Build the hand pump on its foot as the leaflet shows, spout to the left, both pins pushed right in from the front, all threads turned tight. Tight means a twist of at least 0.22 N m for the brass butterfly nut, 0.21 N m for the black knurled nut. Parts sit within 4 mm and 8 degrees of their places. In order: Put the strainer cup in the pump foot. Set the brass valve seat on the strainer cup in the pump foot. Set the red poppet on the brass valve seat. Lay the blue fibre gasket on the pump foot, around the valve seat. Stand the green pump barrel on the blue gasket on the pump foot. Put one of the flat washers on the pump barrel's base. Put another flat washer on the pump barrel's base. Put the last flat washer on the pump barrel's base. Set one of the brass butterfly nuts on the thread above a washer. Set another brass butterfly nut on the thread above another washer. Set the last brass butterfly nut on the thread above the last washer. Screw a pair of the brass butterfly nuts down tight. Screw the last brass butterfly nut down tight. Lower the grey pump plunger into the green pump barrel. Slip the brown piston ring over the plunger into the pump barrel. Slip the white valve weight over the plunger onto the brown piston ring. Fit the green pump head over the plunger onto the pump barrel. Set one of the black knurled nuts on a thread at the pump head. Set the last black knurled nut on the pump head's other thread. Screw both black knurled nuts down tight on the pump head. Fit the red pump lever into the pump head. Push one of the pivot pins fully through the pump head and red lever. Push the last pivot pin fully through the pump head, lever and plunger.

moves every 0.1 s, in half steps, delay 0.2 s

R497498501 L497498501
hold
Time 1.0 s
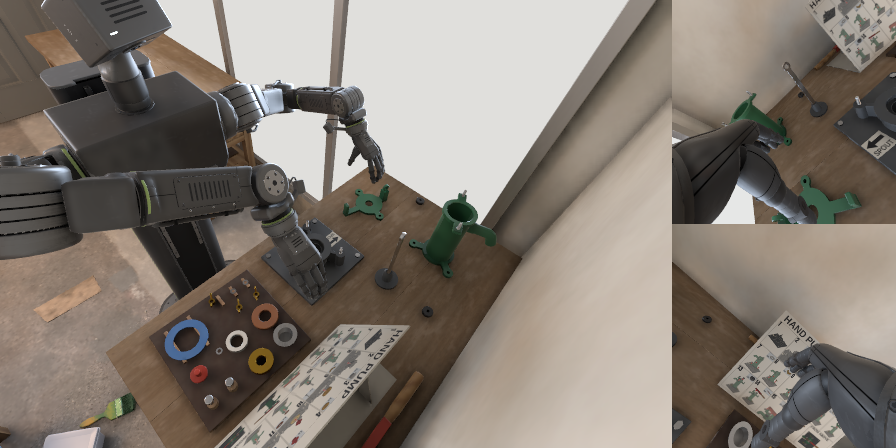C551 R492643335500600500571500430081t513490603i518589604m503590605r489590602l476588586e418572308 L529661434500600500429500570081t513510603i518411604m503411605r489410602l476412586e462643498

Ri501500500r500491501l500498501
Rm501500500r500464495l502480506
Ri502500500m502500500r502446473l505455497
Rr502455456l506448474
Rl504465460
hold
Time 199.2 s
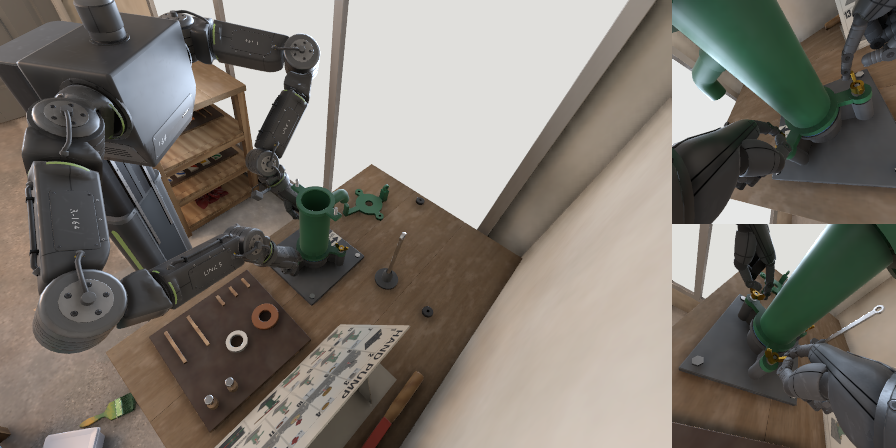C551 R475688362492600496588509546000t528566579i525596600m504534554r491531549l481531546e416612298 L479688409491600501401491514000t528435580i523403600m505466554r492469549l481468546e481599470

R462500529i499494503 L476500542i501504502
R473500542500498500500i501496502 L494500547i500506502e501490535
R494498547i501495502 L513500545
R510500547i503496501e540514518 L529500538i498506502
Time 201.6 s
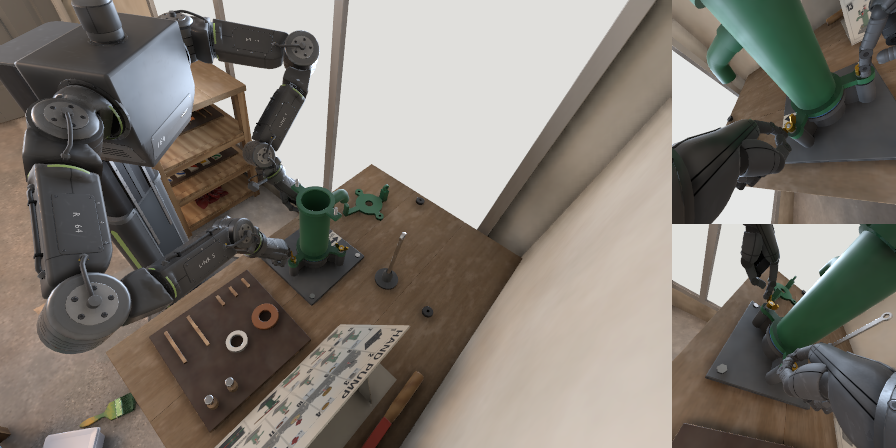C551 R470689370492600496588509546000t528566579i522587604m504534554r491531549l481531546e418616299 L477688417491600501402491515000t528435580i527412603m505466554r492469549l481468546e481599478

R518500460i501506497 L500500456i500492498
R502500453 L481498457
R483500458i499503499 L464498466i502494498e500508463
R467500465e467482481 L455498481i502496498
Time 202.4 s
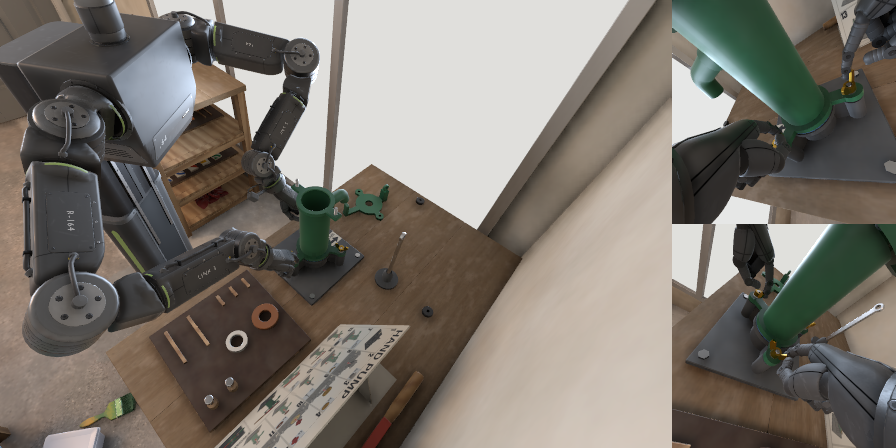C551 R473689361493600496588508547000t528566579i527598599m504534554r491531549l481531546e414612297 L476688409492600501401491514000t528435580i523402599m505466554r492469549l481468546e481601470

R483500546i500495502 L504500546
R502500549i501496501 L520500541i498505502e500484539
R521500544i501498501 L534500529i498506502e500482528
R537498533i502500500 L545500514i497506502e500482512
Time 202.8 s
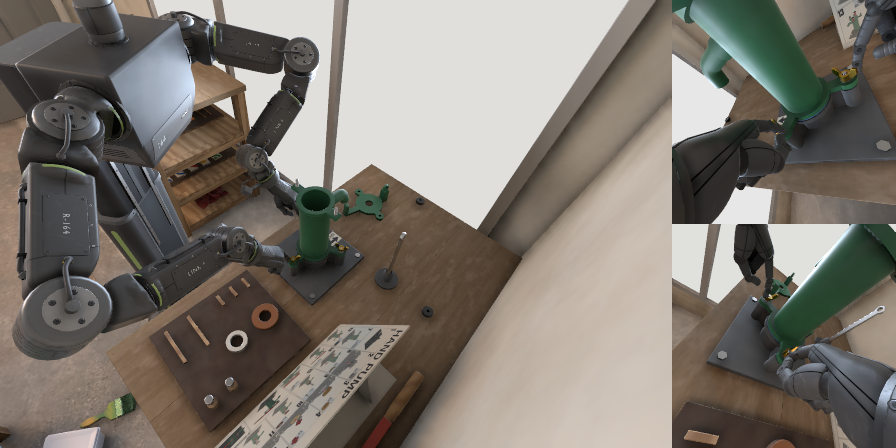C551 R467689363492600496588508546000t528566579i521594602m504534554r491531549l481531546e413613297 L472688413492600501401491515000t528435580i528402599m505466554r492469549l481468546e481601474

R543498513i503502499 L545500494i497503502
R544498495i503505498 L539500476i497500501
R536500477i503506498 L524500463i497497500
R525500464i501506498 L505500455i497497499
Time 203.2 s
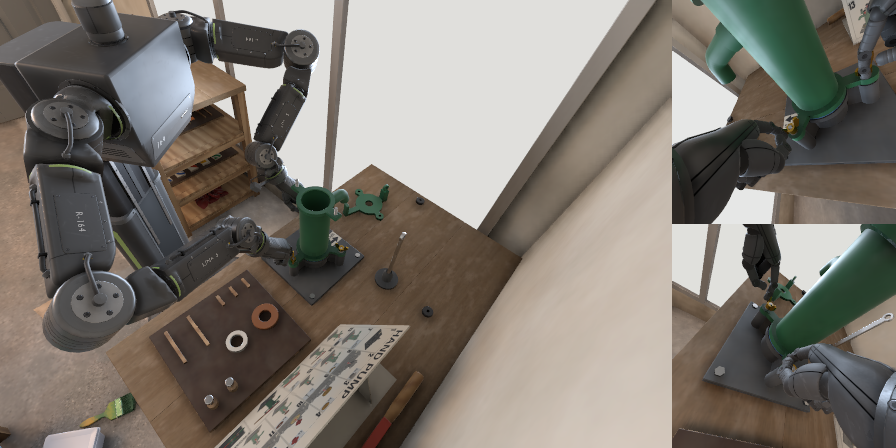C551 R471689370492600496588509546000t528566579i523586604m504534554r491531549l481531546e419616300 L478689417491600501402491515000t528435580i526414603m505466554r492469549l481468546e481599478

R507500456 L487498455i499495499
R488500456i499503499 L469498461i501496498
R470500464i498501500 L457498478i503497499e499512474
R457500478 L451498493i504498499e499506481
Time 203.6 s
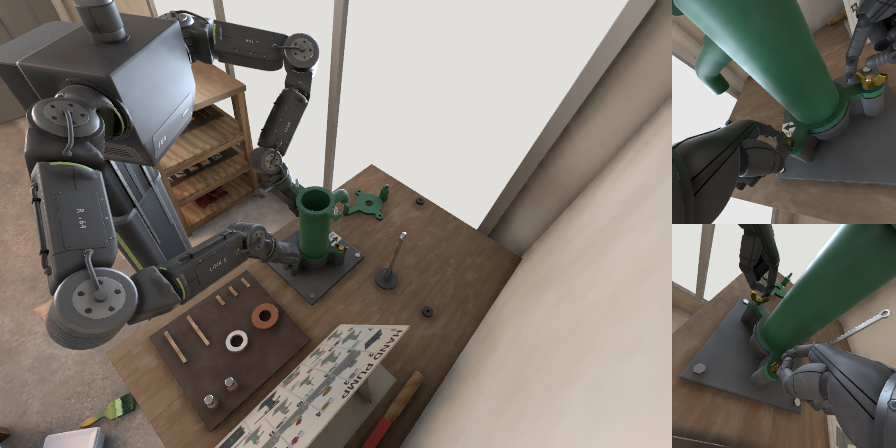C551 R476689367492600496588509547000t528566579i527592602m504534554r491531549l481531546e419614299 L481689412491600501401491514000t528435580i520413604m505466554r492469549l481468546e481600473

R452498495i497498501 L453498514i504498499
R454498512i497497501 L461500528i503501500
R463498532i498497502 L478500543i502503501
R479498545i500496502 L497500549i501503501
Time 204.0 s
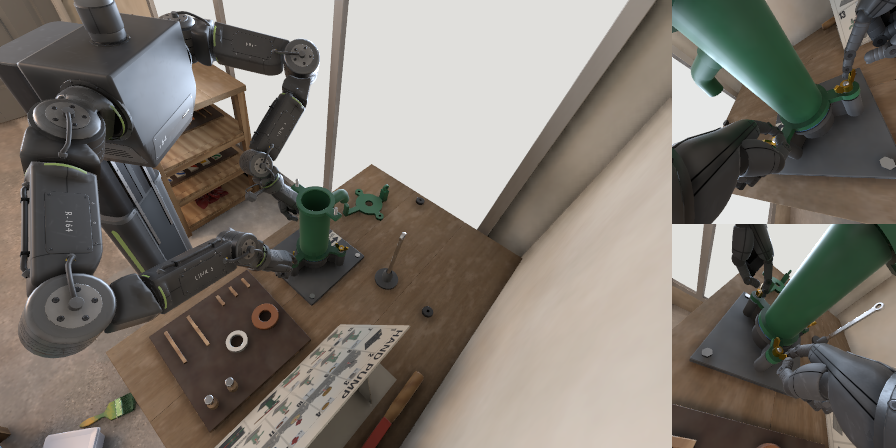C551 R471689361492600496588509546000t528566579i525598600m504534554r491531549l481531546e413612296 L475689409492600501401491514000t528435580i523404600m505466554r492469549l481468546e481601469

R498498547i501495502e534514517 L519500543
R513500545i503495502 L530500531i498503501
R517500531i504499500 L527500518i498502501
Ri503501500 Li498502501
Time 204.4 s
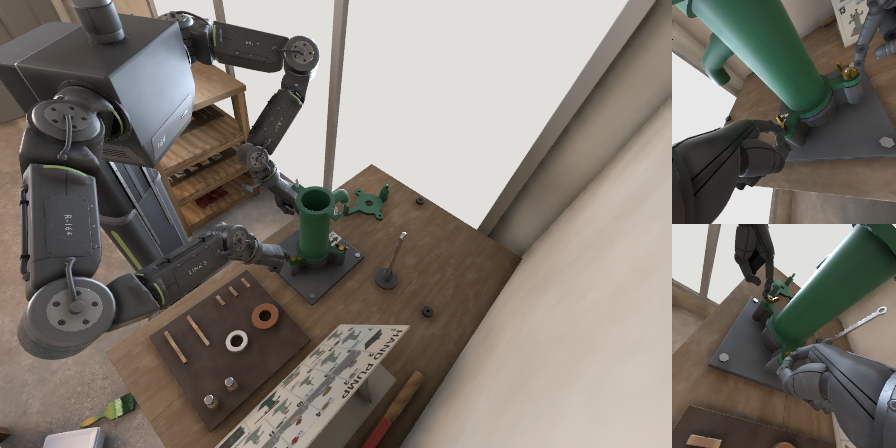C551 R467689366492600496588509546000t528566579i520592602m504534554r491531549l481531546e414614297 L473689415491600501402491515000t528435580i528406601m505466554r492469549l481468546e481601475

Ri503504498 L509498505i498500501
Ri503506498 Li498498500
R502498504i503507497 Li497496499
Ri503508497 Li497496499
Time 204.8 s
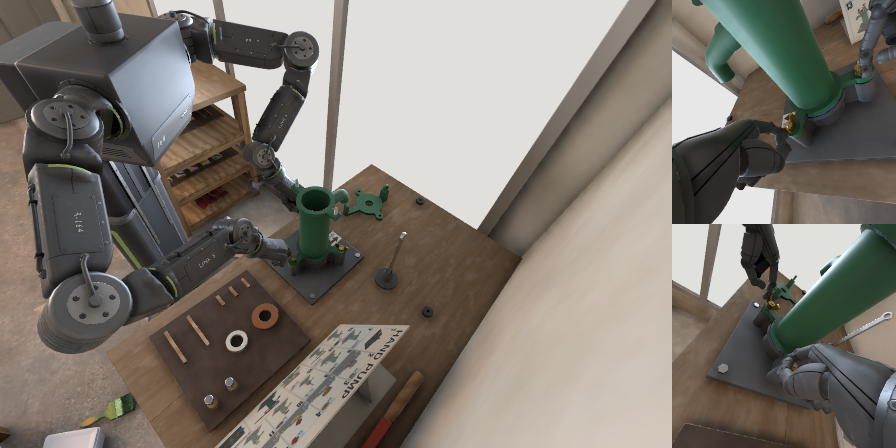C551 R469689369492600496588509546000t528566579i522586604m504534554r491531549l481531546e417615299 L476689417491600501402491515000t528435580i527412603m505466554r492469549l481468546e481600478

R508498507i503508497 L508500502i497493498
R519498511 L519500499i497494498e501494498
R528498507i502509497 L527498493e501492494
R535498499i502510497 L528498484i498494498e502492485
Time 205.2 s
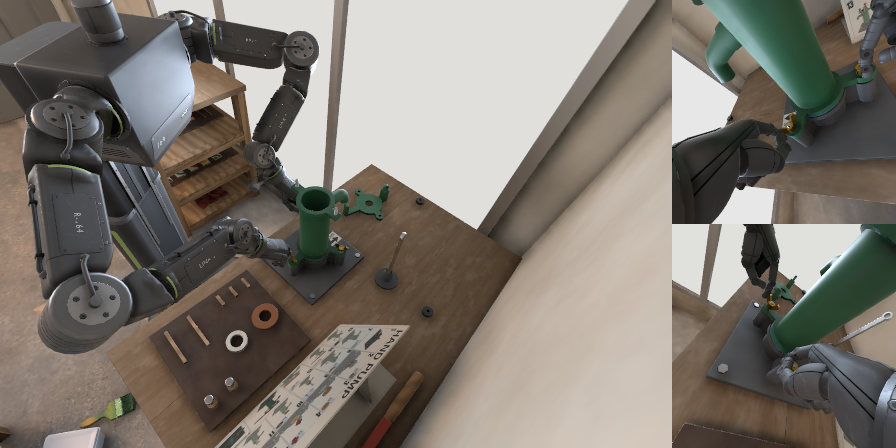C551 R469689369492600496588509546000t528566579i524586604m504534554r491531549l481531546e418615299 L476689418491600501402491515000t528435580i524413604m505466554r492469549l481468546e481600478

R531498495 L524498482i500492497e502496485
Ri501512496 Le501498487
Ri499515495 Li503487496
R514500496i498516494 Li504485495
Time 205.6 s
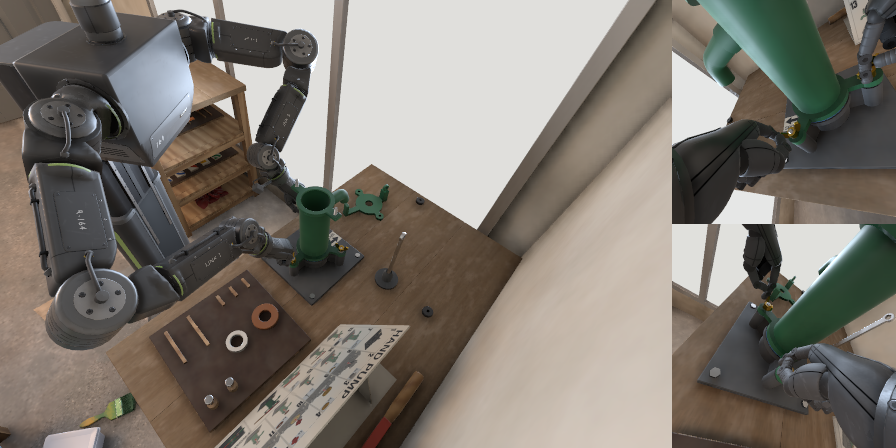C551 R472689370492600496588509547000t528566579i527583605m504534554r491531549l481531546e420615300 L479689416491600501401491515000t528435580i520417605m505466554r492469549l481468546e481599477

Ri497518493 Li505483495
Ri496520493 Li506482494
R515498497i496520492 L510500494i507481493
R522498499i495521492 L518500492i507480492
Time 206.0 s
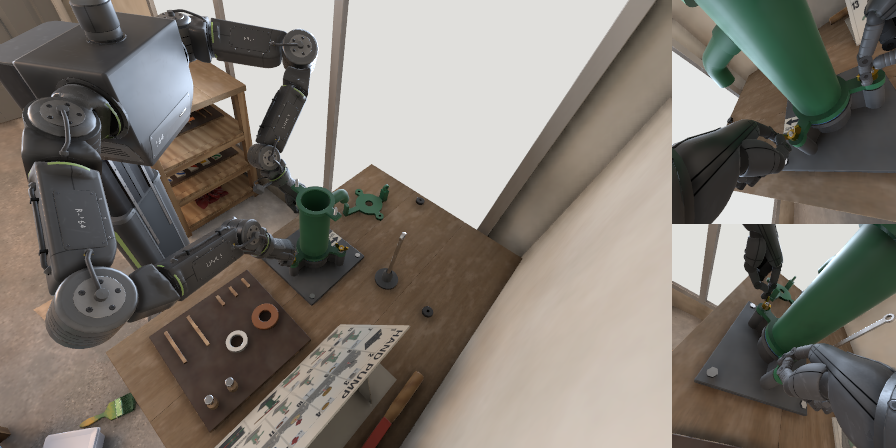C551 R473689369492600496587509548000t528566579i529582605m504534554r491531549l481531546e420615300 L480688416491600501401491514000t528435580i518419605m505466554r492469549l481468546e481599476

R530498496i493521490 L525500489i509479491
R534498489i493522489 L528500484i509477490
R532498481i493522489 L527500477i511476490
R531498474i490525488 L524500470i511474489
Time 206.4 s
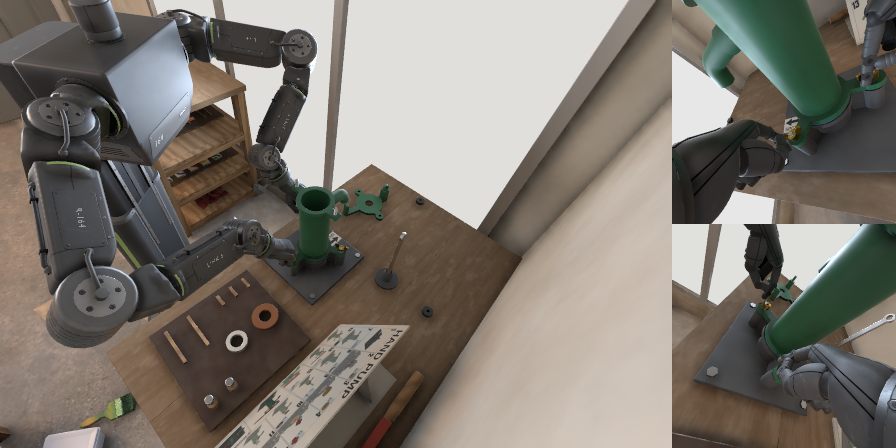C551 R473689369492600496587509548000t528565580i529584606m504534554r491531549l481531546e421615300 L480688415491600501401491514000t528435580i518419605m505466554r492469549l481468546e481598476

R530498469i490526486 L520500465i513473488
R529498470i487525487 Li514471487
Ri485522488 Li516470486
Ri482520488 Li518468484
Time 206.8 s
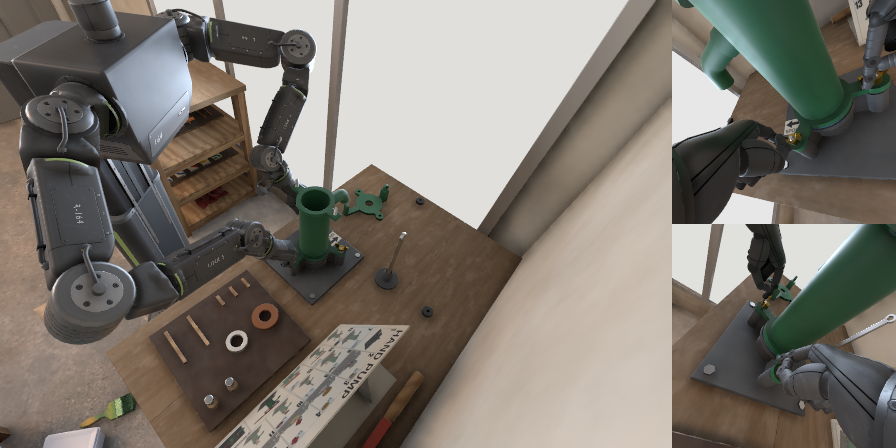C551 R474689368492600495586509550000t528565580i532586605m504534554r491531549l481531546e421614300 L481688414491600501401491513000t528435580i517421605m505466554r492469549l481468546e481599474

R526500483i479519489 Li520467482
Ri477518489 Li522467482
Ri476517490 Li523468482
Ri474518490 Li524468482
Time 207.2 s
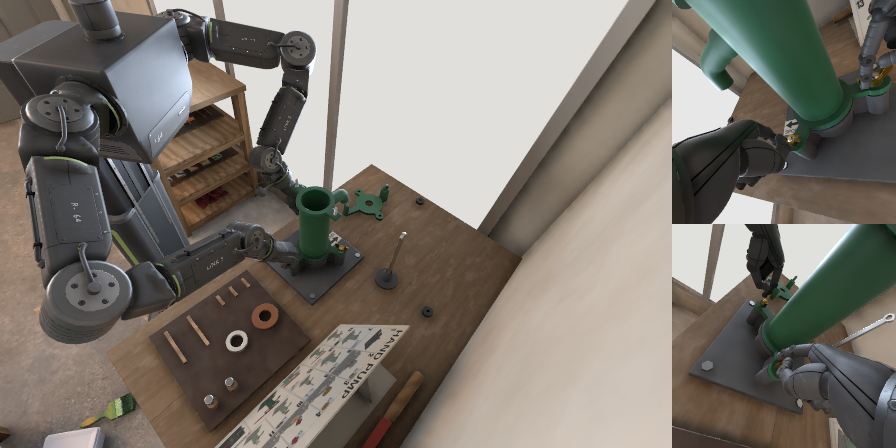C551 R475689367492600495586509550000t528566579i536587602m504534554r491531549l481531546e420613300 L481689414491600501401491512000t528435580i515419605m505466554r492469549l481468546e481599474

R506500497501508498500i473518491 L507500492500504500500i525470482
R480500514500502500500i473518493 L484500516500502500500i527469481e501492519
R472486521500500500500 L476488525500500500500i527472482
R482466515i476515493 L484466516i525475481
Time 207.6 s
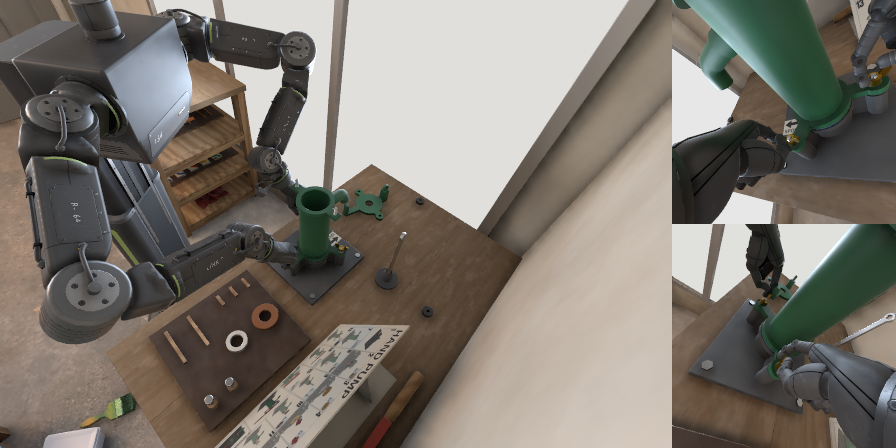C551 R475689367492600495586509550000t528566579i536587599m504534554r491531549l481531546e420613300 L481689414491600501401491511000t528435580i516417605m505466554r492469549l481468546e481600474

R507448492501500498500i483511494 L498444511498506499500i522481481
R528442468501496498500 L510432515499510497500i519484482
R546448441500488500500i502498502 L515432541499514497500i502497497e491432564
R560456419500480500500i513491507 L520432574499520495500i486510511e478426594
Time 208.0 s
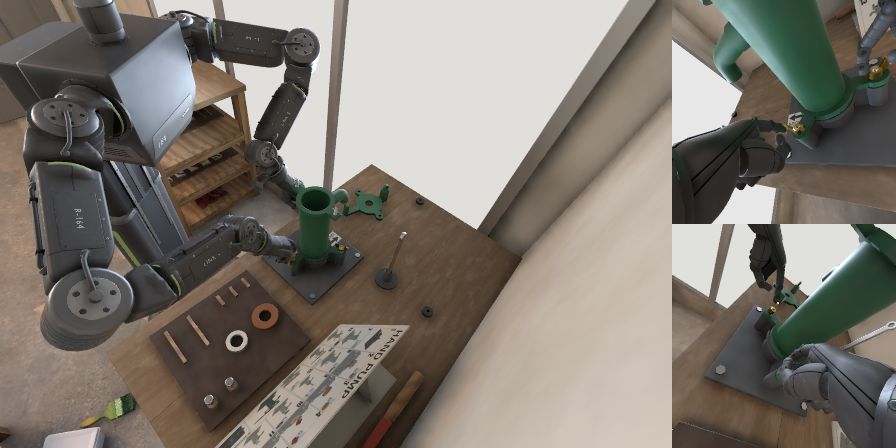C551 R471687370491599495585510552000t528566579i518596598m504534554r491531549l481531546e419613299 L478687418490600502401490510000t528435580i531403600m505466554r492469549l481468546e481597478

R579462411500472500500i514490508 L522432598498524496500i482513514e460438634
R594464413501466498500i509493505 L526432607498526496500i485513509e437466665
R608470437501462498500i505495503 L528438611498526496500i493506504e413496679
R615478472501458498500 L531446615499526495500i496501500e390516679
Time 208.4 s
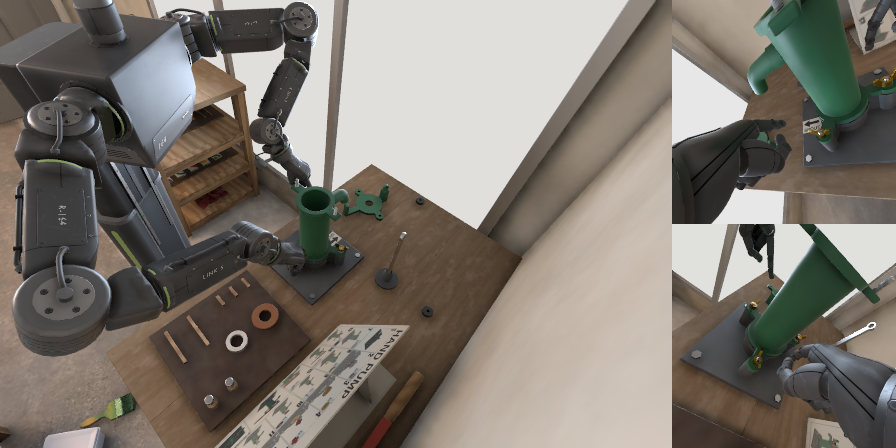C551 R479679359492599494580510559000t528566579i517599598m504534554r491531549l481531546e417605296 L481675425493600501402493518000t528435580i536396595m505466554r492469549l481468546e478585492

R620486512501454498500 L532456617499526495500i498500500e371528668
R617492545499452497500 L531468622499526495500i499499499e359540645
R585500577499458497500 L532480625499524495500i499500500e356544622
R537508600499468497500 L533488627499524495500i500498499
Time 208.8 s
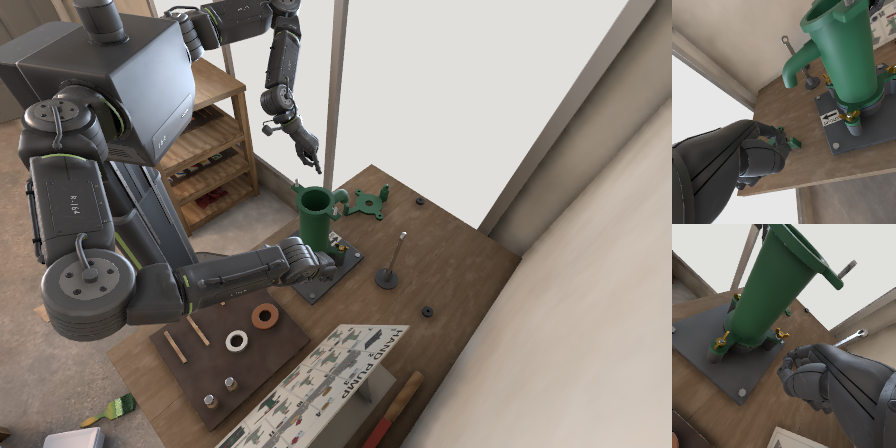C551 R497675349493600493565510575000t528566579i524593602m504534554r491531549l481531546e427603301 L486665443495600501406495533000t528435580i525408603m505466554r492469549l481468546e462586522

R500524597 L531494622499524495500
R480542574501490498500e526518531 L527496610499522495500
R482544543 L520496581500518496500e435512525
R489530519 L512498546
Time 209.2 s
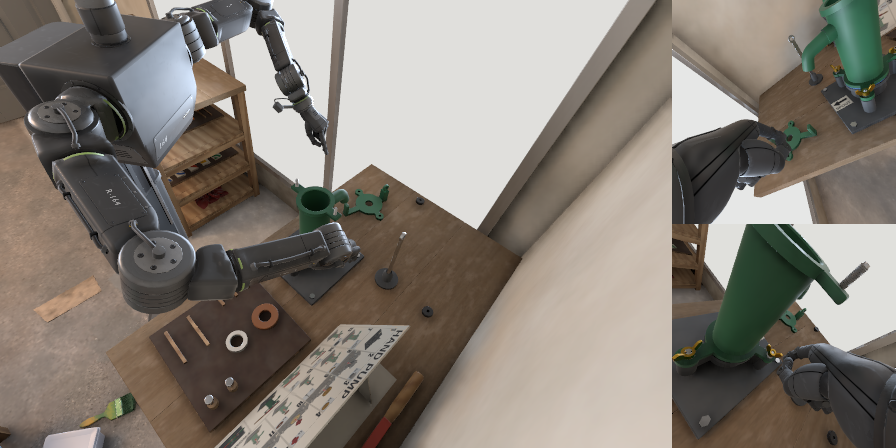C551 R510675363496600492546509588000t528566579i524592602m504534554r491531549l481531546e441607311 L493662467498600500412498548000t528435580i524410604m505466554r492469549l481468546e438592540

L506500517501504498500
R498502499500500500500
hold
R497498498
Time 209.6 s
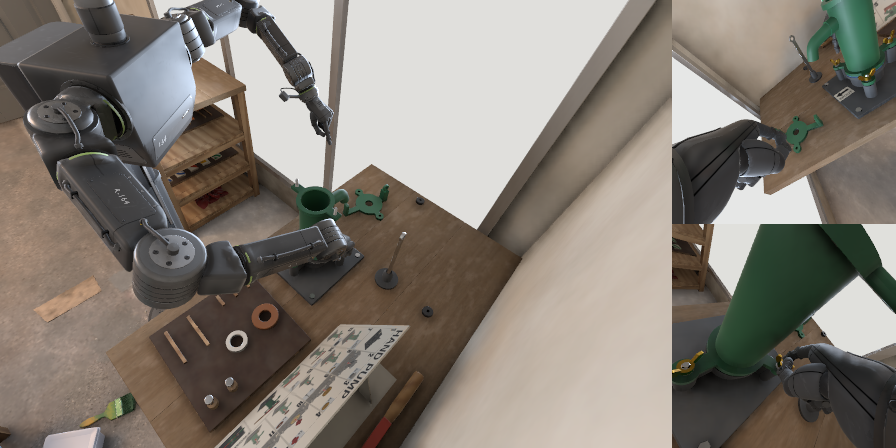C551 R508681369496600492544509589000t528566579i524592602m504534554r491531549l481531546e443609314 L496661477500600500416500554000t528435580i524411604m505466554r492469549l481468546e430594544

L496498500
hold
R497500498
hold
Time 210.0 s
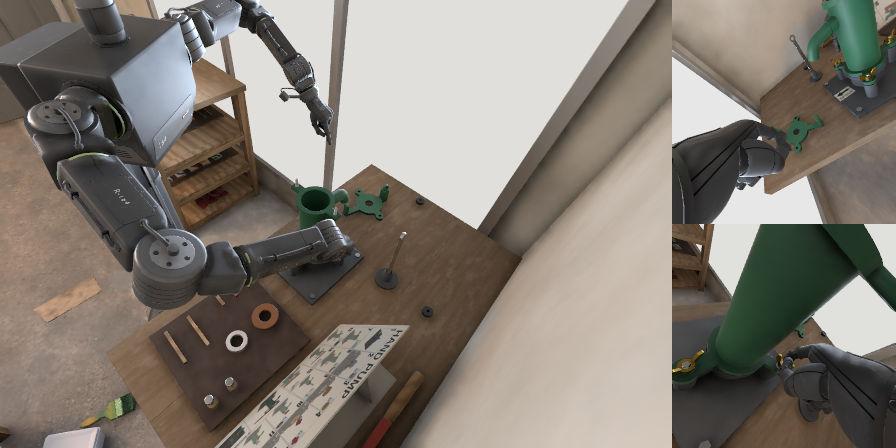C551 R508681369496600492544509589000t528566579i524592602m504534554r491531549l481531546e443609314 L496662477500600500416500554000t528435580i524411604m505466554r492469549l481468546e430594544

R497498498
R497498498
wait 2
R498500499
R498512499
R499522497
R498532499
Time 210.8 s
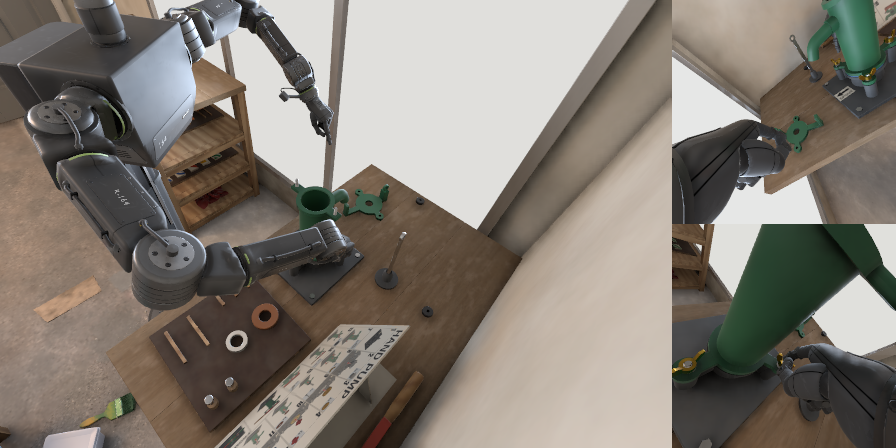C551 R508681368496600492544509589000t528566579i524592602m504534554r491531549l481531546e442609314 L496662477500600500416500554000t528435580i524411604m505466554r492469549l481468546e430594544

R497530501
R498524496
R499516495
R494508510
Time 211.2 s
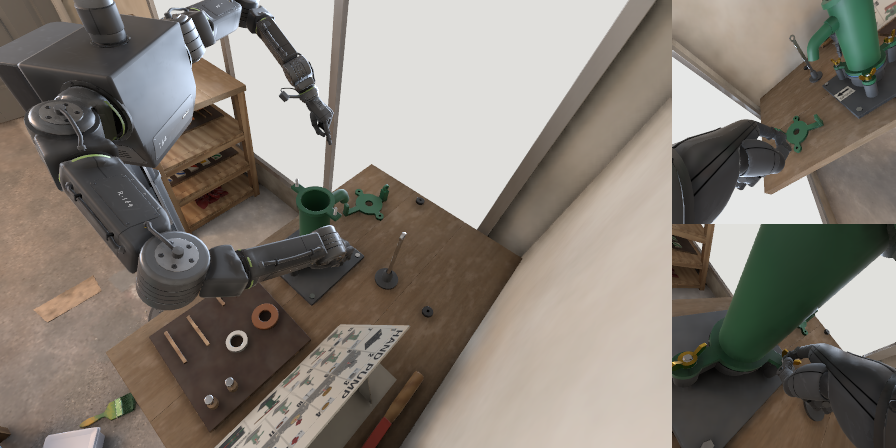C551 R508686369496600492544509589000t528566579i524592602m504534554r491531549l481531546e443612315 L496662477500600500416500554000t528435580i524411604m505466554r492469549l481468546e430594544

R489502531e512492511
R497500542e520492521
R513498542e524498530
R529500530 Le504502498
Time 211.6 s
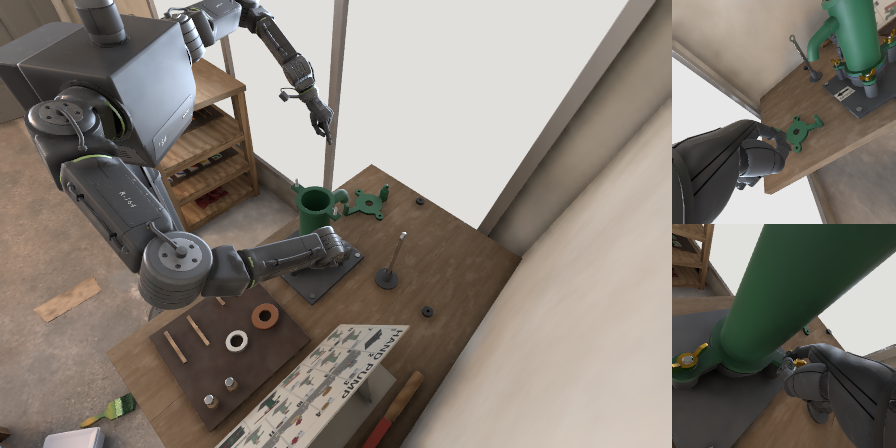C551 R507688371496600492544509589000t528566579i524592602m504534554r491531549l481531546e443613316 L496661477500600500416500554000t528435580i524411604m505466554r492469549l481468546e430594544

R540500518i500502499
R542498499
R539498481i499503499
R526498467i499505498
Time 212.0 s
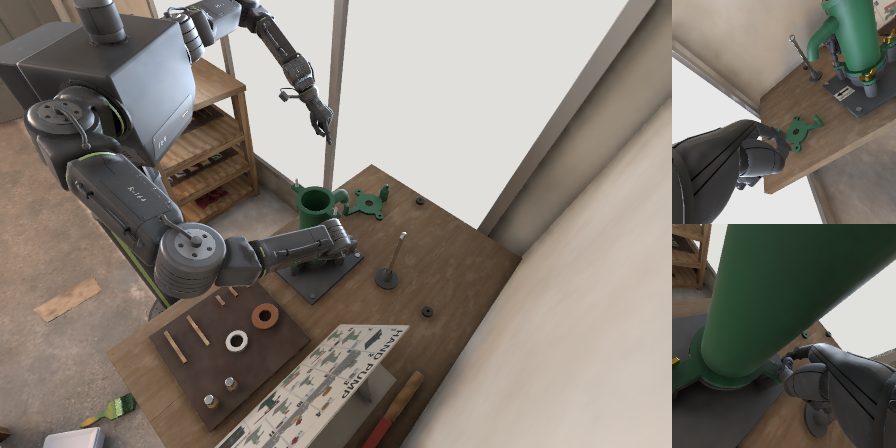C551 R512688376496600492544509589000t528566579i525589603m504534554r491531549l481531546e447613320 L496662477500600500416500554000t528435580i524411604m505466554r492469549l481468546e430593544

R512500456i498503499
R492500454
R476500458i497499500
R461500471
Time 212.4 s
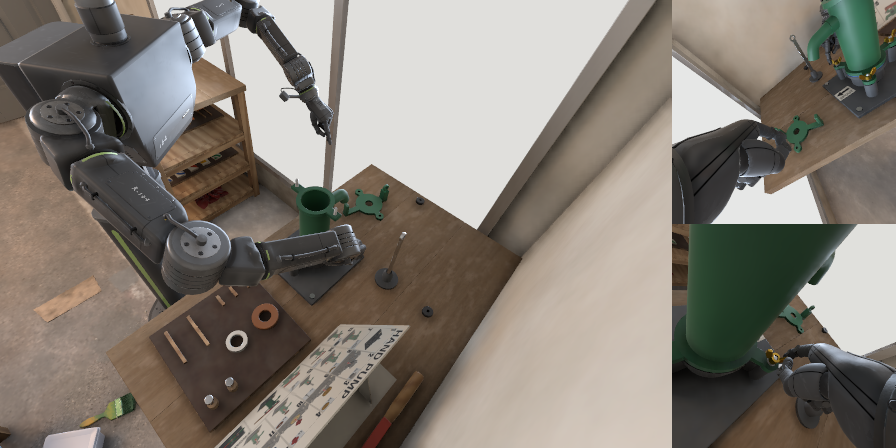C551 R517688372496600492544509589000t528566579i526595601m504534554r491531549l481531546e448615323 L496662477500600500416500554000t528435580i524411604m505466554r492469549l481468546e430594544

R455500486i499497501e476488470
R455500506e482488478 Le504500498
R459498523e493488489
R472500537i501497502
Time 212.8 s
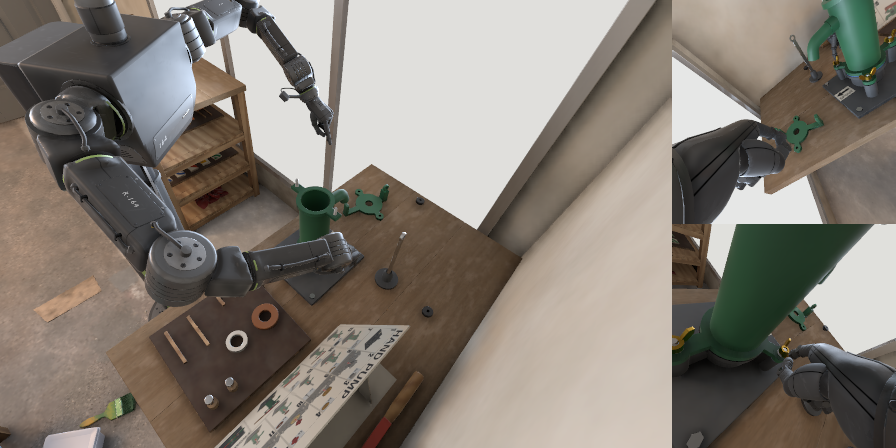C551 R512688366496600492544509589000t528566579i522597599m504534554r491531549l481531546e444614317 L496662477500600500416500554000t528435580i524411604m505466554r492469549l481468546e430594544

R487500546i504496502
R508498546i504497501
R525498537500500500500i503500500
R538498522i503502499
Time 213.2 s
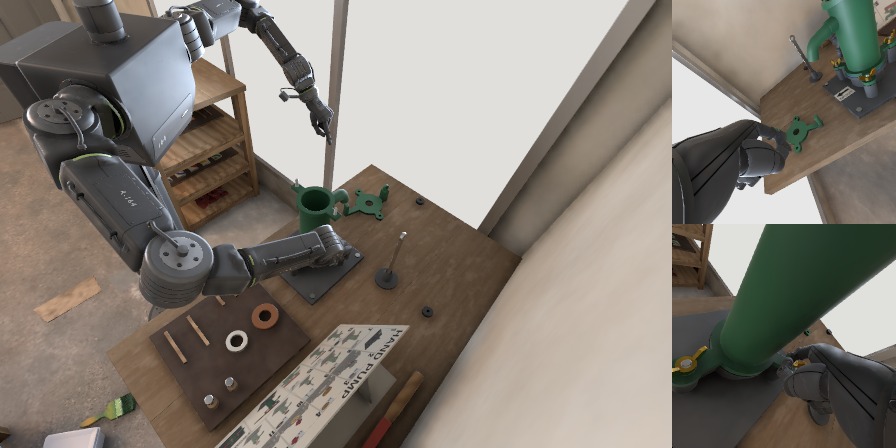C551 R507688372496600492545509589000t528566579i522589603m504534554r491531549l481531546e443613316 L496661477500600500416500554000t528435580i524411604m505466554r492469549l481468546e430594544

R543498506i502502499
R540500486i500503499
R531500470i500504499
R518500457i498505499
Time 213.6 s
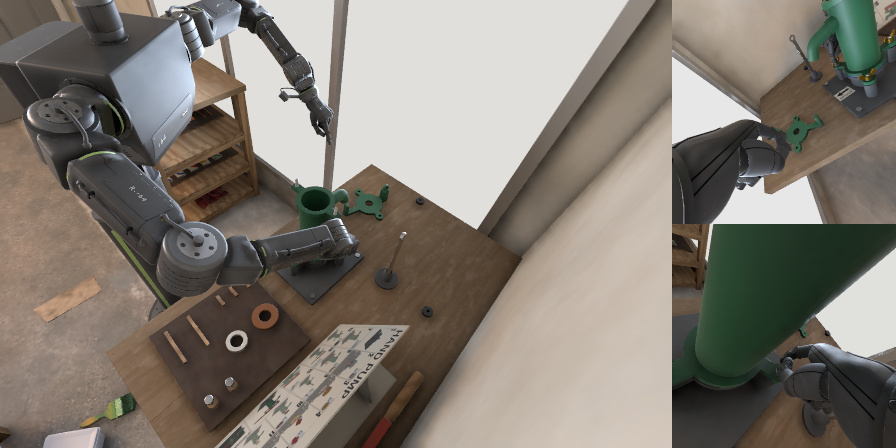C551 R513688375496600492544509589000t528566579i527587603m504534554r491531549l481531546e448614321 L496662477500600500416500554000t528435580i524411604m505466554r492469549l481468546e430594544

R500498452i497504499
R481498457i496501500
R465500464i497499500e476490465
R454500483i497496502e478486466
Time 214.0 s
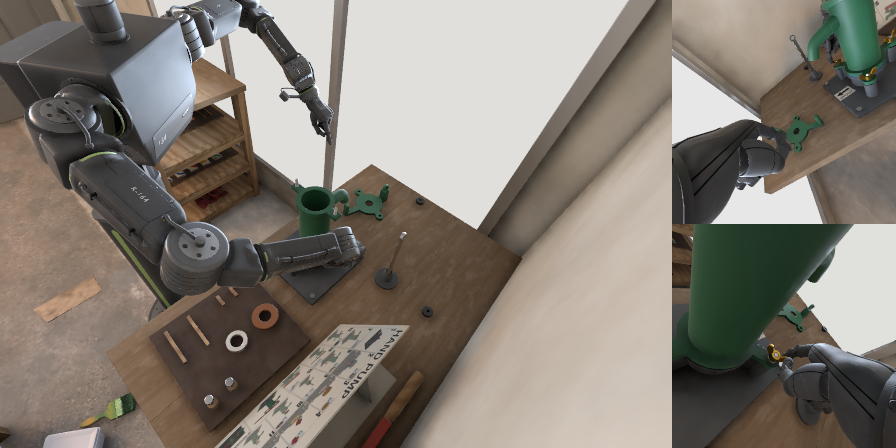C551 R516688370496600492544509589000t528566579i526596600m504534554r491531549l481531546e448615322 L496662477500600500416500554000t528435580i524411604m505466554r492469549l481468546e430594544

R452500500
R458500517i500496502
R468500532i501496502
R485500542i503497501
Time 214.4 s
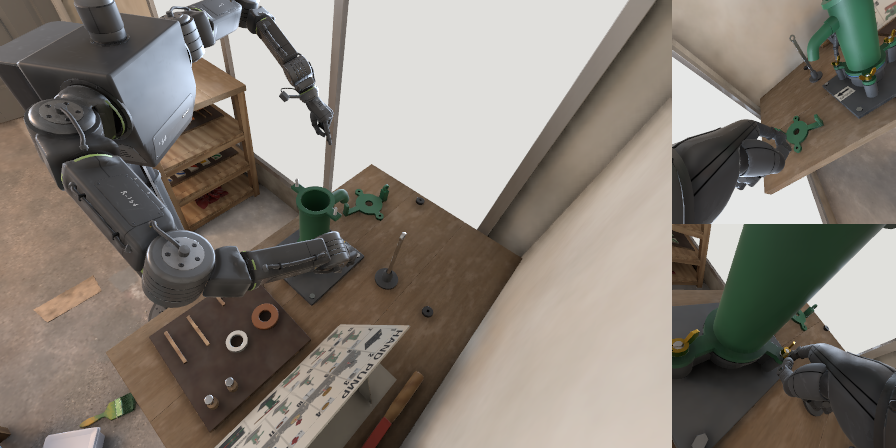C551 R510688367497600492545509589000t528566579i521595601m504534554r491531549l481531546e444613316 L496662477500600500416500554000t528435580i524411604m505466554r492469549l481468546e429594544

R504498546i504499500
R522498538i503499500
R535498527i503501499
R541498510i502503499
